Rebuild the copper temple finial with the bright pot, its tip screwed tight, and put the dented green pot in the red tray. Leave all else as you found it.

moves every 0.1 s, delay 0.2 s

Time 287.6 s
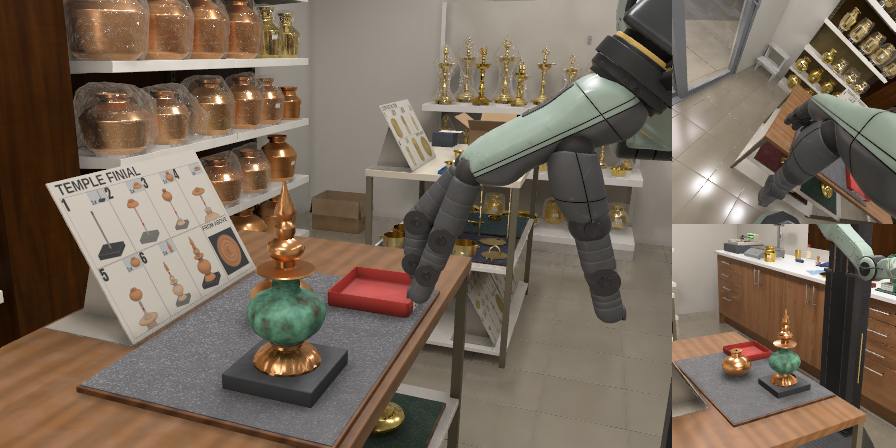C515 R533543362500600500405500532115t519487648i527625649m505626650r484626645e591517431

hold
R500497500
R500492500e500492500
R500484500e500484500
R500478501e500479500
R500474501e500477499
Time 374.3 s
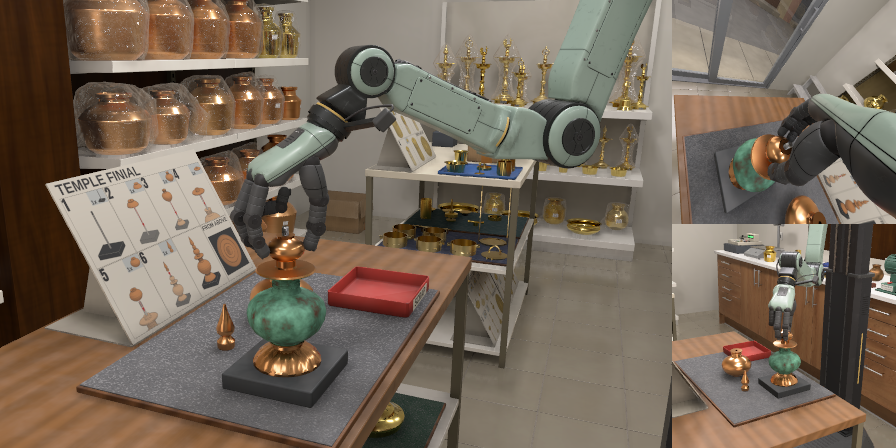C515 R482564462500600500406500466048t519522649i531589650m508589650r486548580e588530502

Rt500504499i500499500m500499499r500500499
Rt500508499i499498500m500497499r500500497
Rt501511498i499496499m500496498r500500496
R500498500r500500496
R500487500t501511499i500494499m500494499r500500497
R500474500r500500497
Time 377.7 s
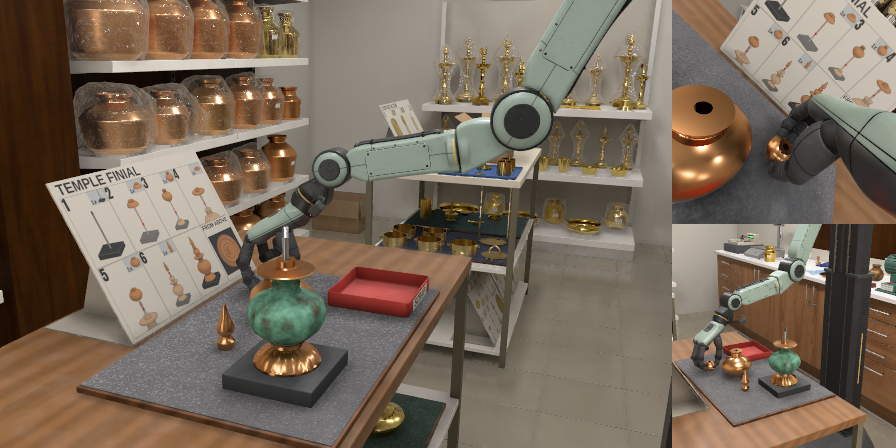C515 R468609543500600500402500520045t520523649i531588650m508588650r486552567e579527522

R500501499500499500500t500499500i500499500m500499500
Ri500501500m500501500
R500498500500499500500
R501487500t500499500i500501500m500501500
R500473499500499500500i500501500m500501500
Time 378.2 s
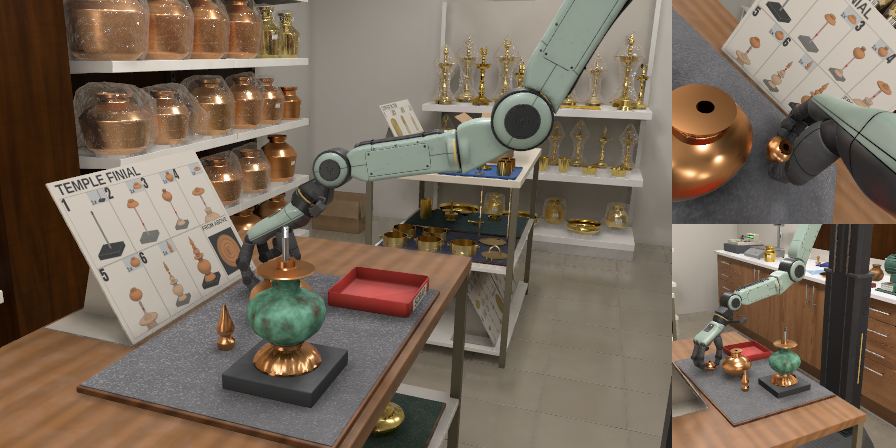C515 R468609543500600500402500519048t519522649i531589650m508589650r486552567e579527522

R501461494500497500500t500495500i500505500m500505500r500498503
R502455486500495499500t500493500i500508500m500508500r500497507
R504459473500494499500r500497508
R506466461500492500500r500498507
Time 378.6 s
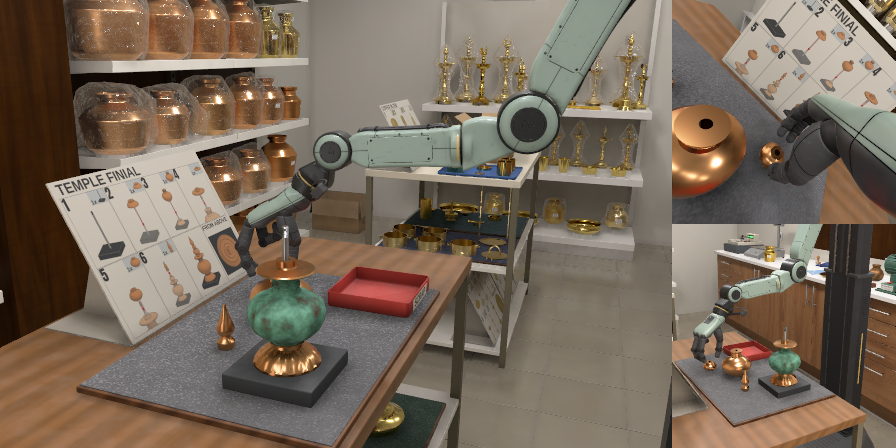C515 R469596541500600500401499515054t519519649i531592650m508592650r486551569e583529520

R508473454500491499500r500499505
R508475452499491499500i499501500
R508476452499492499500r500500502
R508475452499492500500
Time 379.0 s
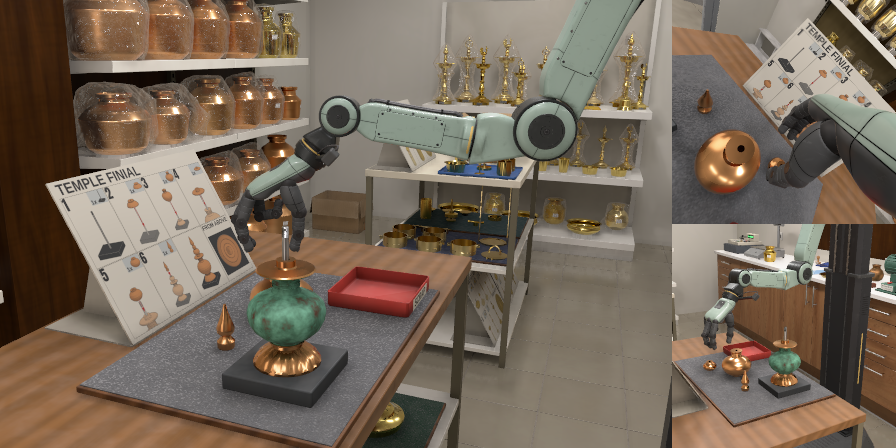C515 R472581524500600501400500503064t519515649i531597650m508597650r486548578e588531515

R508475452499491500500
R508476452499491499500
R508476451500491499500
R507476451500491499500
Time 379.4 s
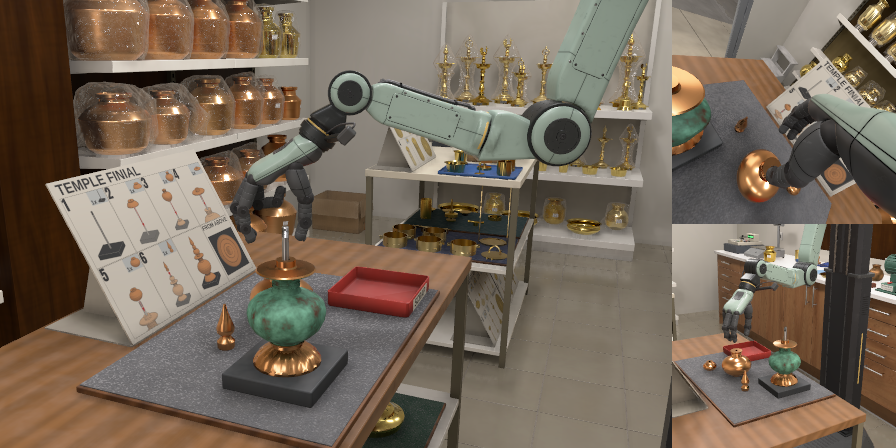C515 R475570503499600501400499491064t519514649i530598650m508597650r486548579e589531511

R507475452499491499500
R508475452499491499500
R508475453499492500500
R507477455499492500500
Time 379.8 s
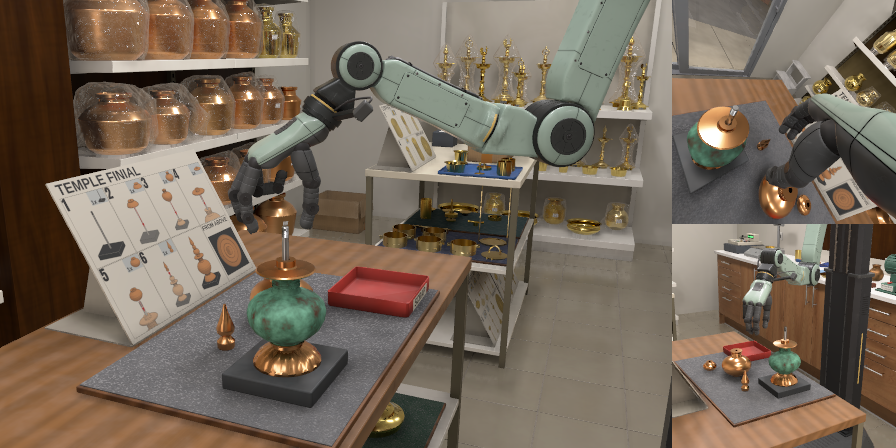C515 R479559482500600501403500478064t519514649i530598650m508597650r486548579e587530505

R506482464499493499500
R504487475499495499500
R502493487
hold
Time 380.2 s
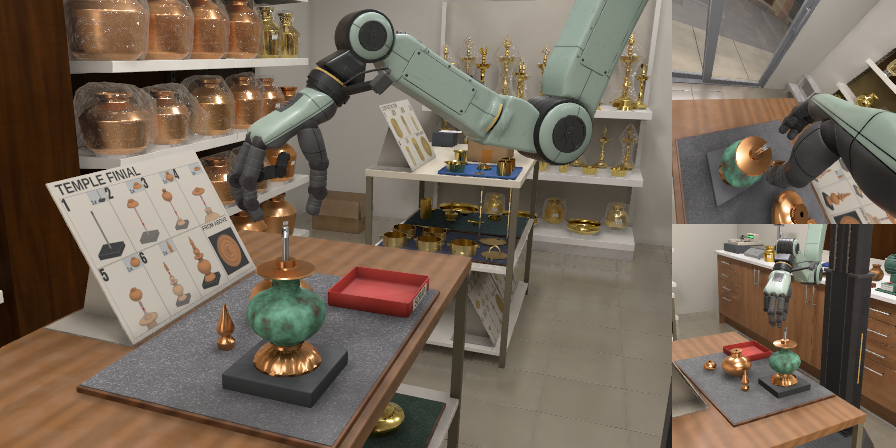C515 R482550464500600501406500467064t519514649i530598650m508597650r486548579e584529500

R500499500
hold
R500502500t500501500i500498500m500498500
R500513499t500505500i500495500m500495500
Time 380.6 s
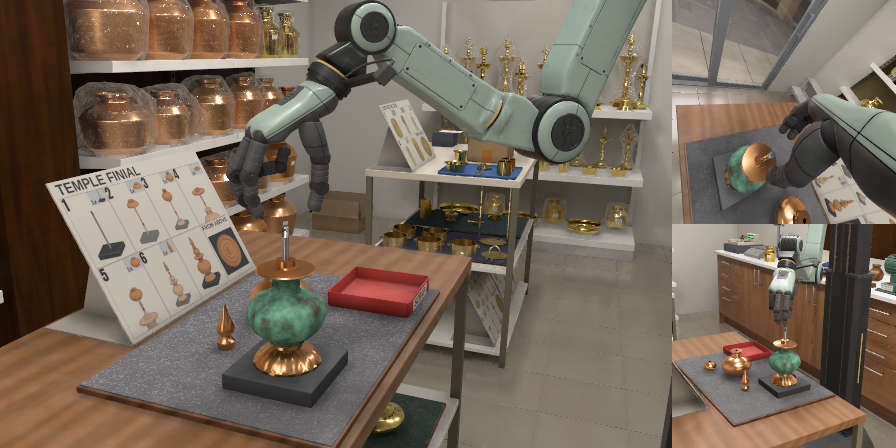C515 R482549462500600500406500466064t519514649i530598650m508597650r486548579e583528500

R500526499t500508500m500495500
R500535500t500505500i500495500m500494500
R500536500t500504500i500495500m500495500
R500528500500500501500t500499500i500499500m500499500
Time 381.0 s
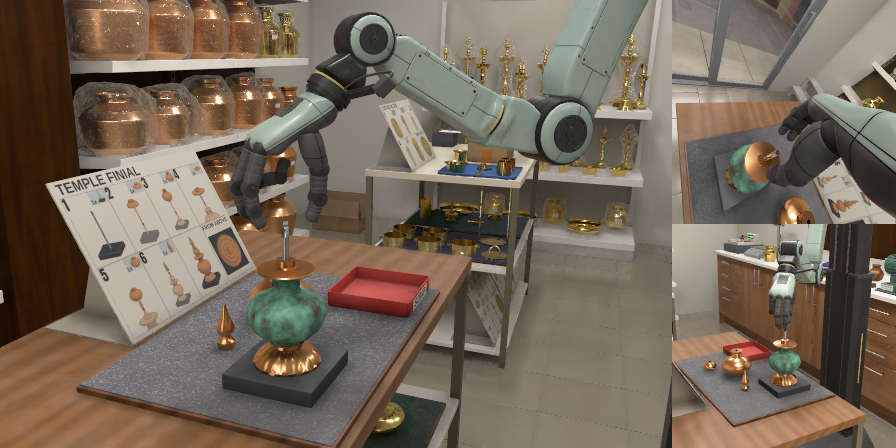C515 R482555462501600500406501466056t520519649i530594650m508593650r486548579e585529501

R501519500t500504499i500498500m500498499r500500499
R501509500t500501500m500499500r500500501
Rt500501500i500499500m500499500
Rt500504500i500498500m500497500r500500499
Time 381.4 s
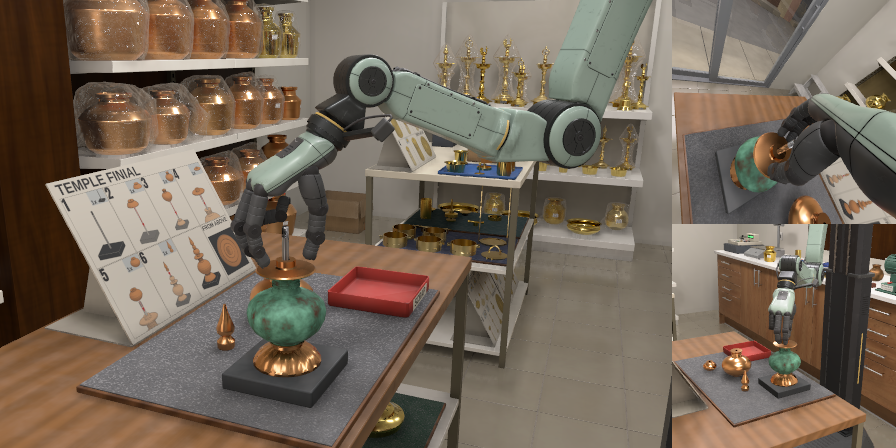C515 R482568462500600500406500466048t520523649i530590650m508589650r486548579e589531502

Rt500502500m500499500r500501500
Rt500503500m500498500
R500501500t500499500m500501500r500500501
R500502500
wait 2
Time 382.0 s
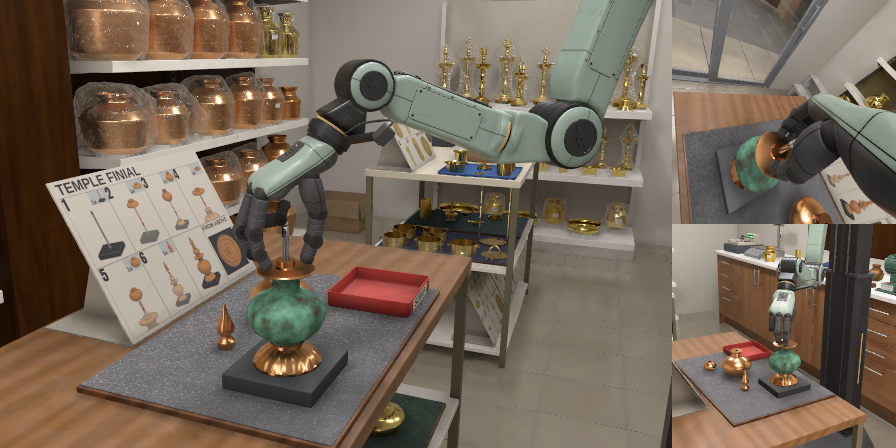C515 R482569462500600500406500466043t520525649i530587650m508587650r486549580e589531502

R500501500
R500502500
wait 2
R500501500t500504500i500496500m500497500
R500501500500499500500t500505500i500495500m500495500
Rt500505500i500495500
R500501501t500505500i500495500m500495500
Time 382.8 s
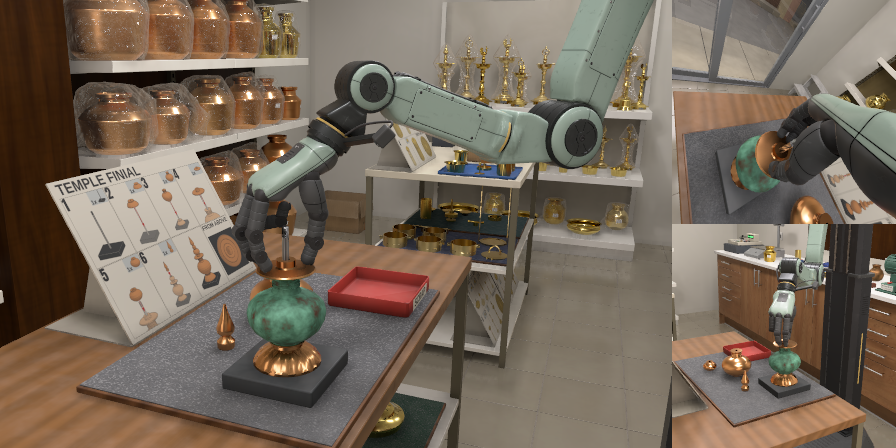C515 R482569462500600500406500466041t520525649i530586650m508586650r486548580e589531502

Rt500505500i500495500m500495500
R500501500t500505500i500494500m500495500
Rt500505500i500494500m500495500
Rt500506500i500494500m500495500
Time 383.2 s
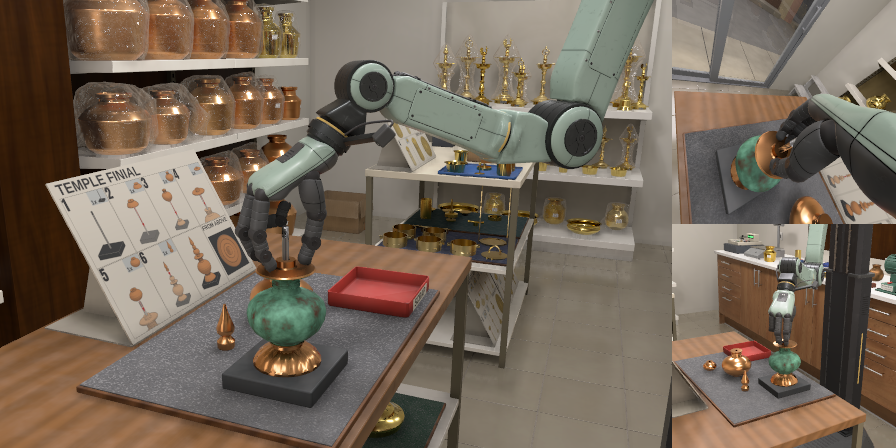C515 R482569462500600500406500465031t520530649i530580650m508579650r486548580e589531502

Rt500506500i500494500m500495500
Rt500506500i500493500m500495500
Rt500503499i500498499m500499499
Rt500508497i500496498m500498498r500500498
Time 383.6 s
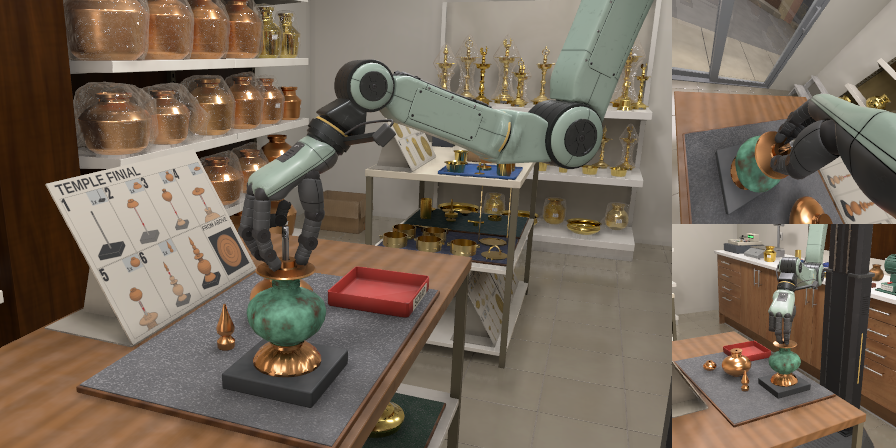C515 R482568462500600500406500465021t520534650i531574651m508574650r486548580e589531502

Rt501513496i499495498m500496498r500500496
R500500500t501515496i499493498m500494498
R500490500r500500496
R500477500r500500497
R500467500r500500497
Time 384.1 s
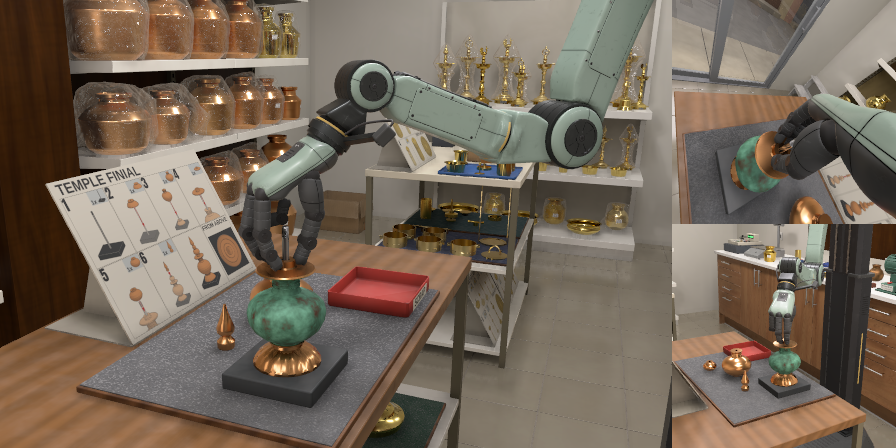C515 R482568462500600500406500465019t520536649i531573650m508574650r486548576e589531502

R501462500r500501497
R501461501
R503465504500501499500r500501497
R510476513500502499500
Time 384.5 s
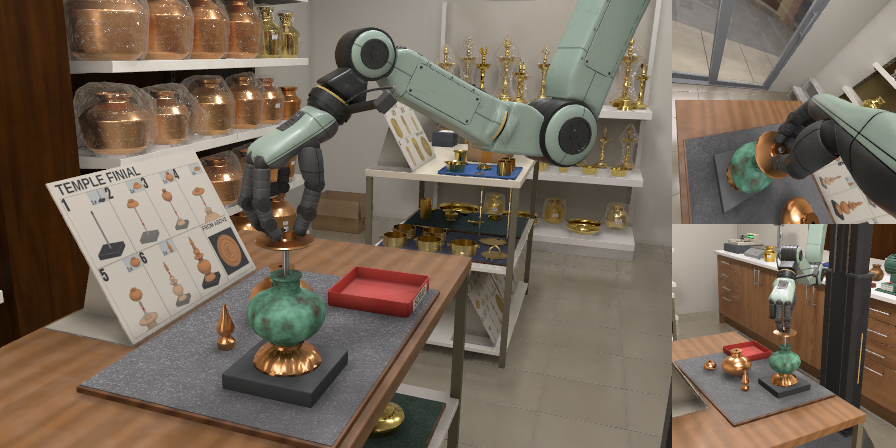C515 R482553462499600500406499465019t520536649i531573650m508574650r486549572e585529501

R519489523500503500500r500501497
R527501532500504500500
R530511536500505499500
R529520536500505499500t502513497r500501499
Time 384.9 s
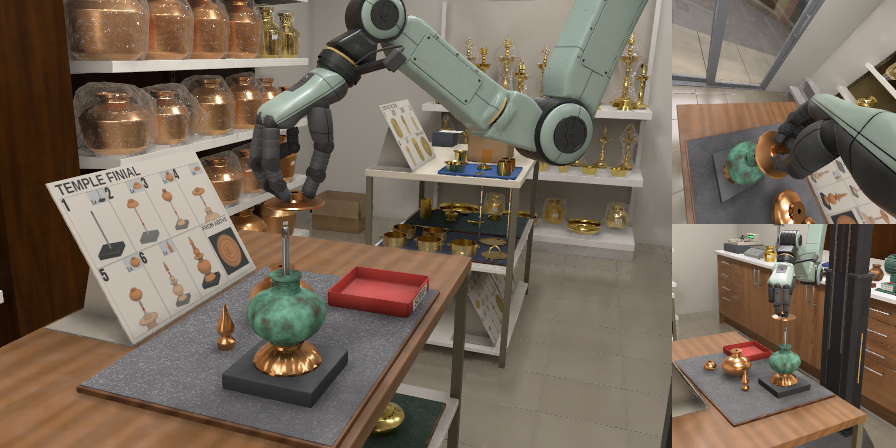C515 R488545469499600500405499469019t520536649i531573650m508574650r486550569e590531504

R526528532501504499500
R522535527501504500500
R518541522501504500500
R514545517501503500500
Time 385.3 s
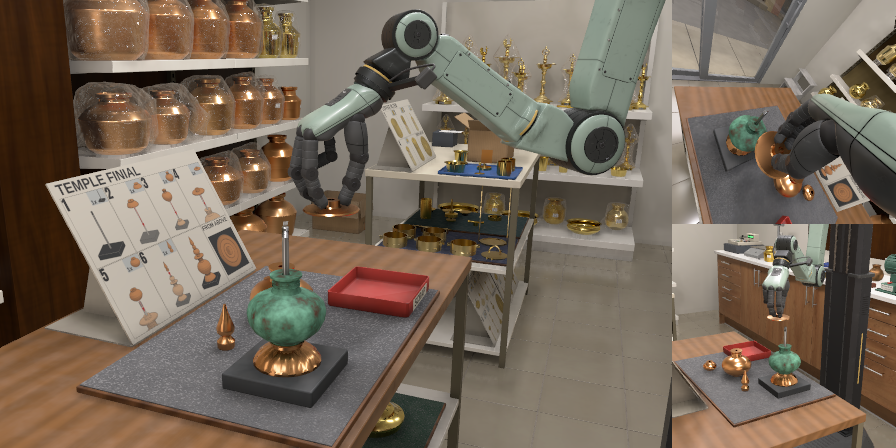C515 R501555484500600500403500475019t520536649i531573650m508574650r486551568e608535510

R510547512500503500500
R506549508
R504550504500502500500
R502550501
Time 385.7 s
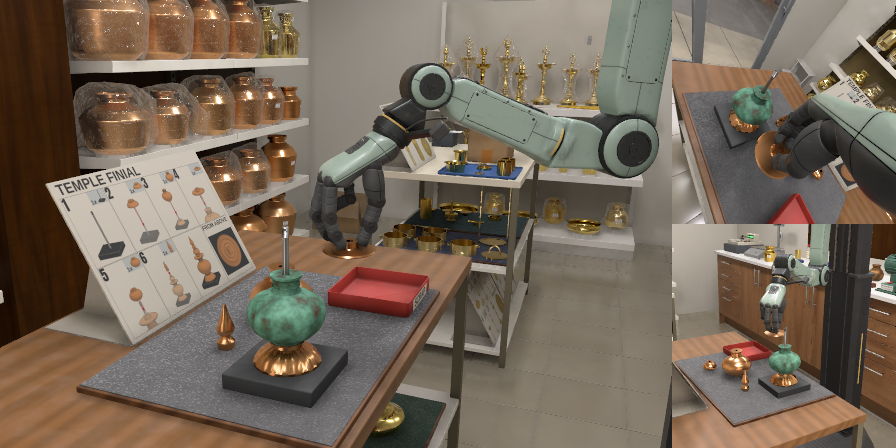C515 R506575491500600500402500480019t520536649i531573650m508574650r486551568e619536512

R501549500
R500545500501501501500
R500539500
R500528499
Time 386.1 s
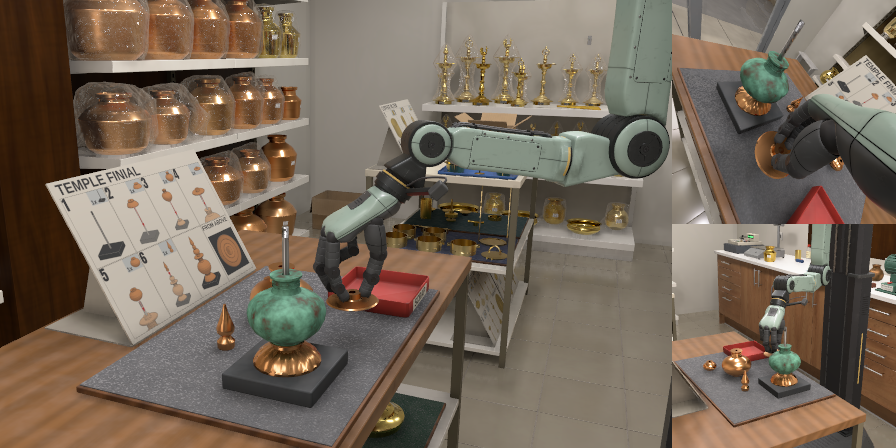C515 R507595492501600500402501481019t520536649i531573650m508574650r486551568e621536512

R500517499
R499507500
R500502500
hold
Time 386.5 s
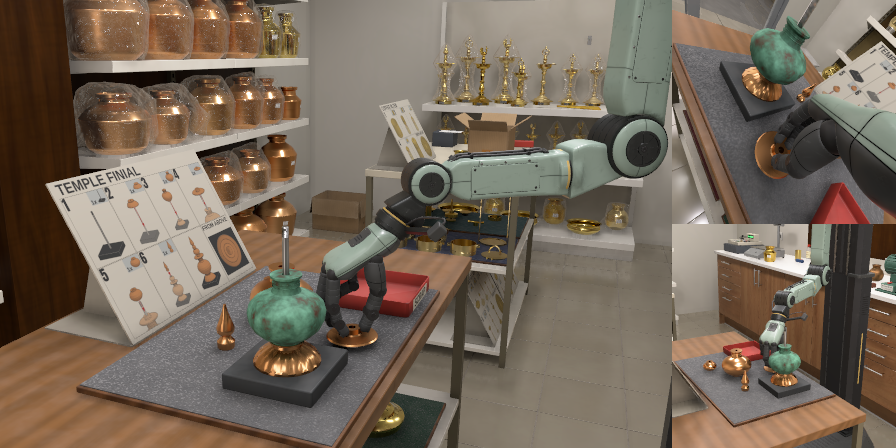C515 R507608492500600501402500482019t520536649i531573650m508574650r486551568e620536512

hold
Rt501507499i499496499m500497499
R500501500500499500500t500501500i500500501m500499500
R500500500500498499500t500499500i500501500m500501500
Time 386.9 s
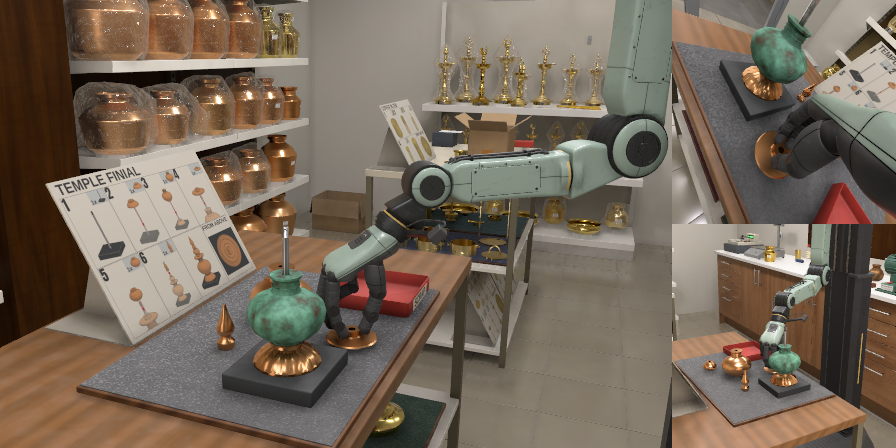C515 R507608492500600501402500482019t520536649i531573650m508574650r486551568e620536512

R500498500500498499500m500501500
R500488500t500499499i500501499m500501499
R499474500i500501500m500501500
R499461498500499500500t500496500i500506500m500505500r500499502
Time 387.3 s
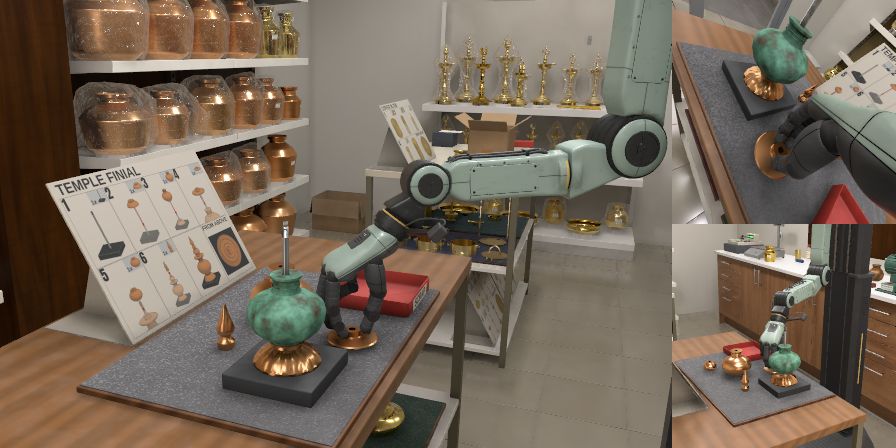C515 R507606492500600500402500480022t520534649i531574650m508575650r486551568e620536512

R498453497500498500500t500493500i500509500m500508500r500499506
R495450495500498500500t500491500i500511500m500510500r500497508
R493450492500498499500t500490500i499511500m500511500r500498508
R491451489500498499500t500489500i499511500m500511500r500499506
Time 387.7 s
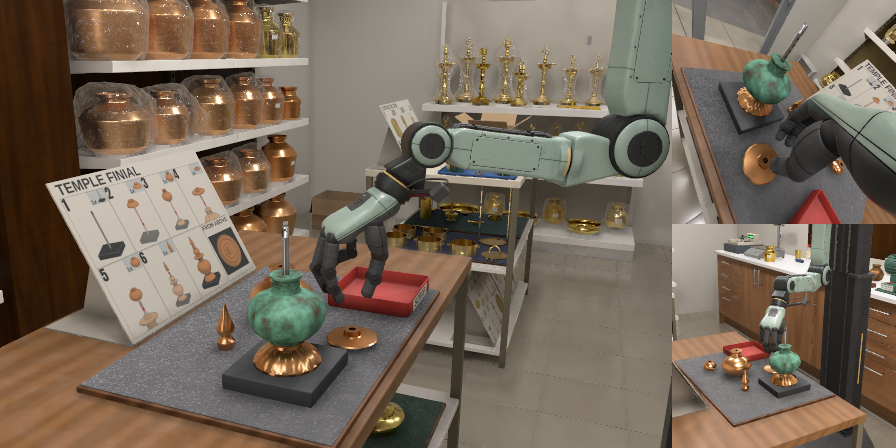C515 R506589491499600500402499478034t520529649i531582650m508582650r486550572e621536512

R488452487500498500500i500509500m500509500
R486454484500498499500
R484455480500497499500r500500501
R480458476500497500500
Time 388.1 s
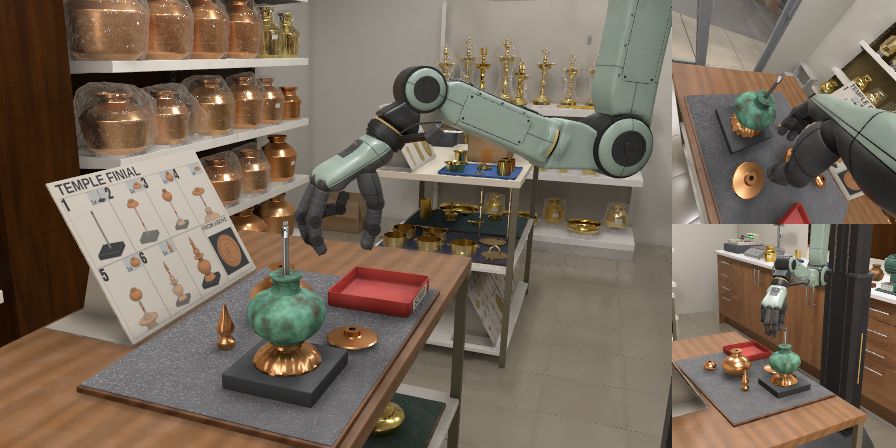C515 R501566485500600501403500475059t520517649i531595650m508595650r486549579e610536510

R477463473499497500500
R475466471499497499500
R475471470500497499500
R476483471500497500500
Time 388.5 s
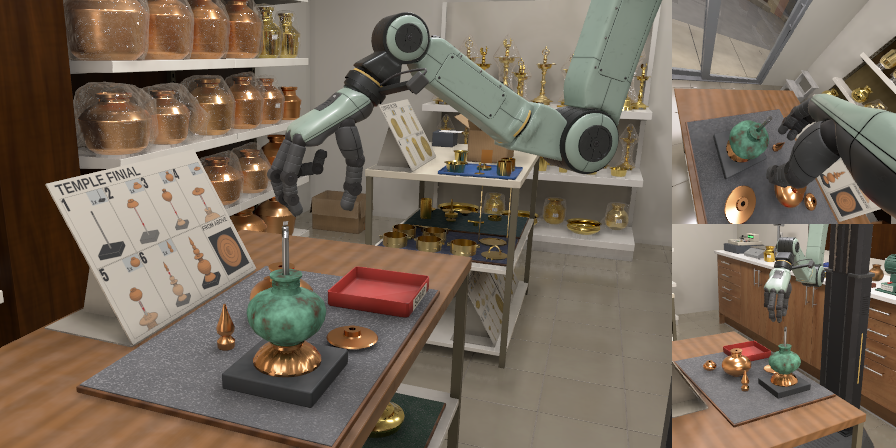C515 R492549473500600500404500471060t520517649i531596650m508596650r486548580e593532505

R480496475500497500500
R487510484
R494519492499498501500
R498515498
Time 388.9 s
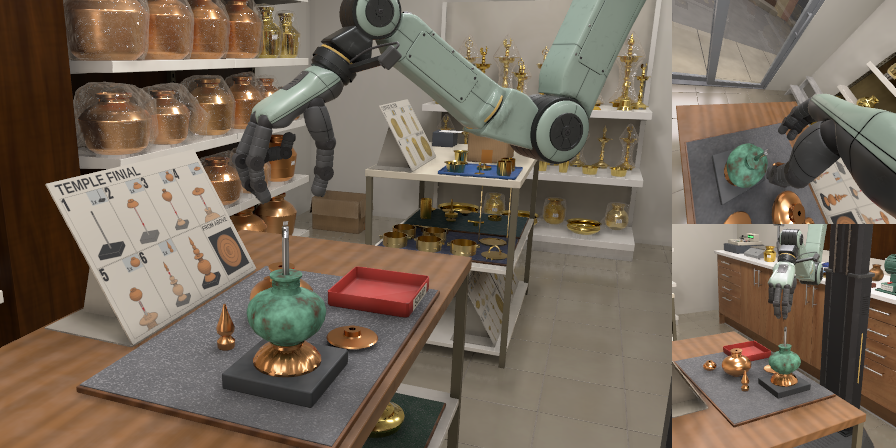C515 R483546463501600501406501467060t520517649i531596650m508596650r486548580e582528500

hold
hold
hold
R500512500
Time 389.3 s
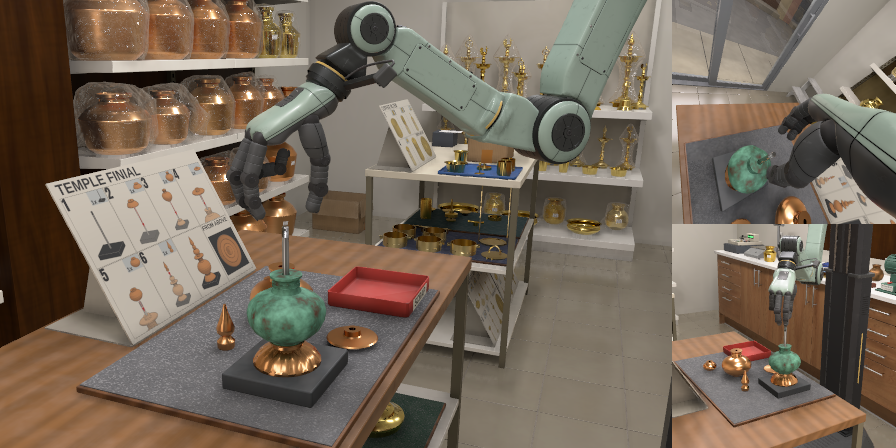C515 R482550462500600500406500466060t520517649i531596650m508596650r486548580e583528500

R501525500
R501534500
R500538500
R500538500
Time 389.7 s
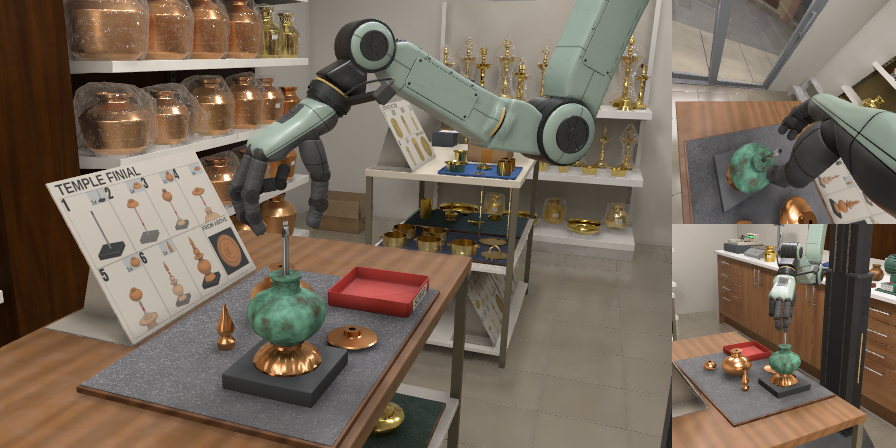C515 R482559462500600500406500466060t520517649i531596650m508596650r486548580e587530501

R501535500
R500526500
R500516500
R501508501
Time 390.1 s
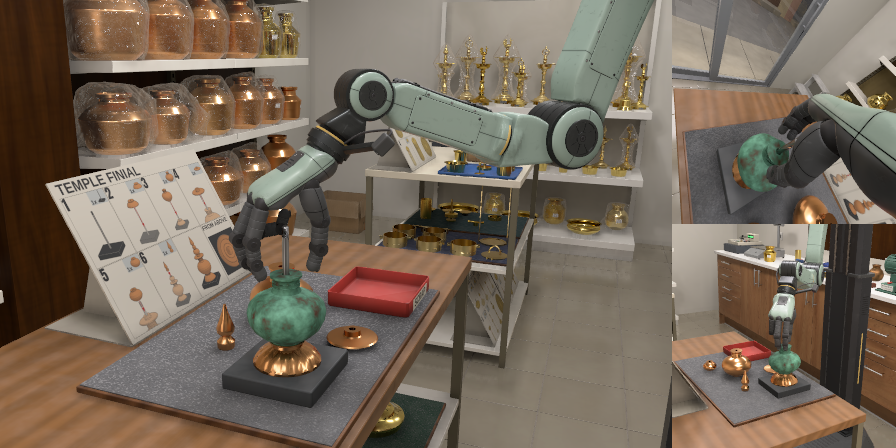C515 R482574462500600500406500466060t520517649i531596650m508596650r486548580e590531502

hold
hold
hold
Rt500502500i500498500m500498500
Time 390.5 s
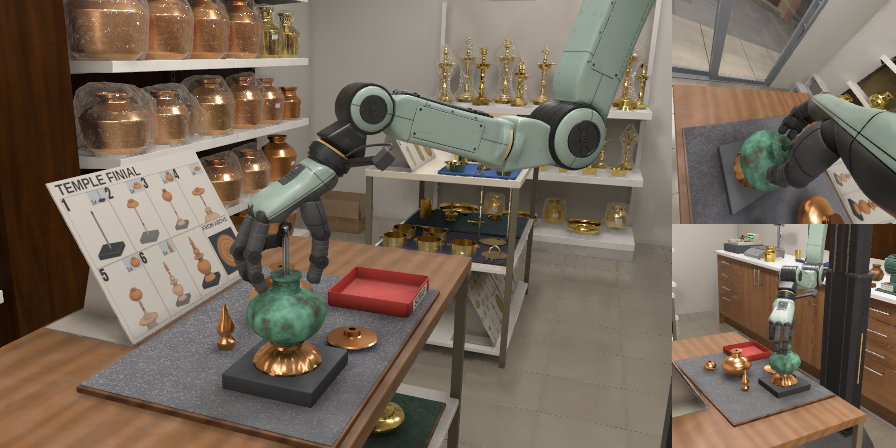C515 R482576462500600500406500466060t520517649i531596650m508596650r486548580e590531502

Rt500506500i500494500m500495500
Rm500495500
Rt500505500i500494500m500495500
Rt500504500i500494500m500495500
Ri500494500m500495500
Rt500504500i500494500m500495500
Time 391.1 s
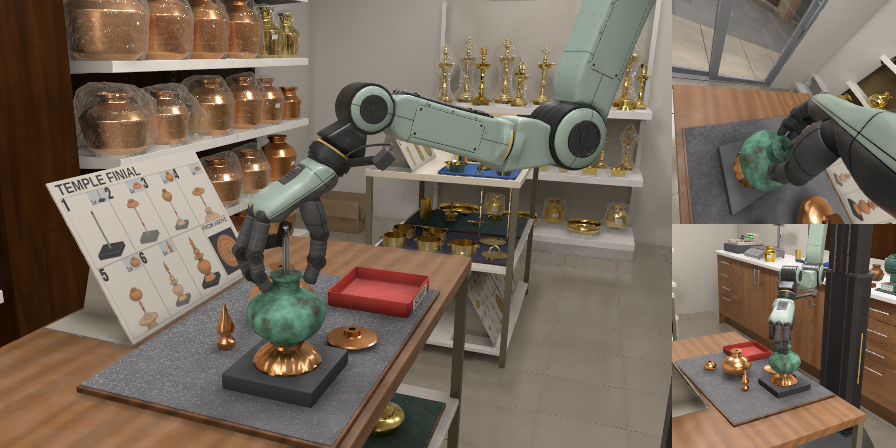C515 R482576462500600500406500466047t520523649i531589650m508590650r486548580e591531502

Rt499504500i500494500m500495500
Rt499504500i500494500m500495500
Rt500504500i500498500m500495500
Rt500499500m500495500
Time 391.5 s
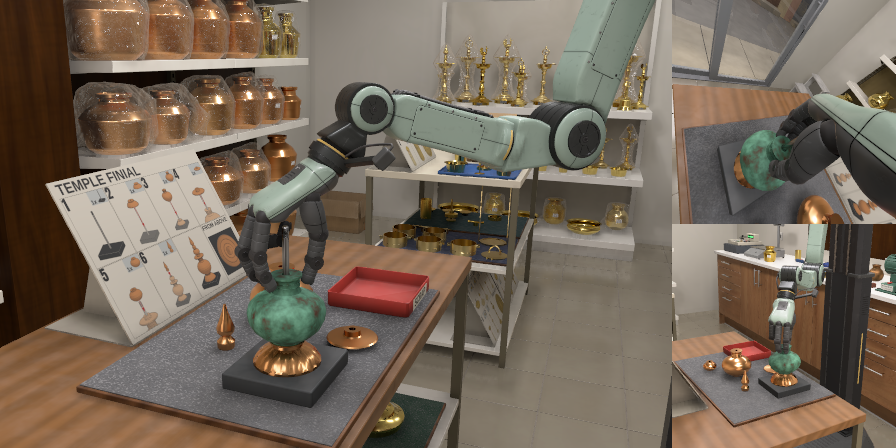C515 R482576462500600500406500466036t520527649i531582651m508583650r486548580e590531502

Rt500503500i499496499m500499500
Rt501508498i499493498m500498498r500500498
Rt501511498i499493498m500498498r500500496
R500497500m500497499
